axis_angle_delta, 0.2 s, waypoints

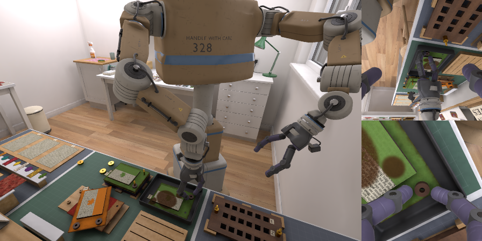R 346 -177 26, 0 0 -100, -26 96 0, 21, tips 0 -19 146, 0 19 146. L 413 36 196, -21 -53 -82, 93 -37 0, 95, tips 0 56 146, 0 -55 147. Base. Camera 735 -343 560, -84 26 -48, 29 96 1

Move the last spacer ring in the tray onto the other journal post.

right position: 0.0 0.0 -0.3; rotation: 0.17 -0.98 -0.10 0.1; thumb: 0.0 0.0 0.1; index: 0.0 -0.1 0.0
left position: 0.0 0.0 0.0; gripper: 9.5; thumb: 0.0 0.0 0.0; index: 0.0 0.0 0.0
base: 0.0 0.0 0.0
